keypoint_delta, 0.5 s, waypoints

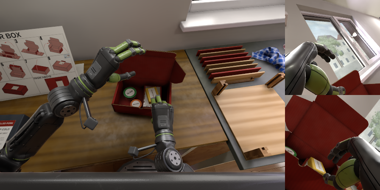R 51 501 267, -3 69 72, -3 -72 69, 31, tips 15 24 124, 24 70 125, 6 70 125, -10 40 66, -22 39 60. L -20 291 301, 74 36 56, -31 93 -20, 68, tips 15 -5 124, 24 -88 126, 6 -88 126, -10 -40 66, -21 -39 60. Base. Head 0 57. Camera 1408, 0 84 54, 100 0 0

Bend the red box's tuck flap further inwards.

R477558499508499500511499500t499500500i500500500m500500500r500500500l500500500 L513484569518440541474420516t500500500i500499500m500500500l500500500 B500500500
